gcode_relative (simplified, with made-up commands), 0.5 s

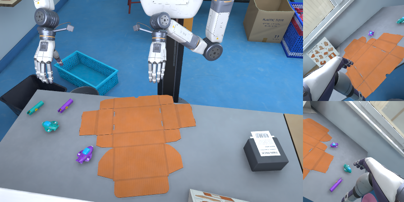R 407 -478 984, 0 1 -100, 100 0 0, 96, tips 15 -12 123, 21 106 124, 4 106 125, -13 107 122, -28 104 102. L 309 -53 948, 0 1 -100, -100 0 0, 96, tips 15 12 123, 21 -106 124, 4 -106 125, -13 -107 122, -28 -104 102. Base. Camera 1093 59 1608, -67 -11 -74, -14 99 -1

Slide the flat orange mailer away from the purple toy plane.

M100 (base) 0.0 3.1 0.0
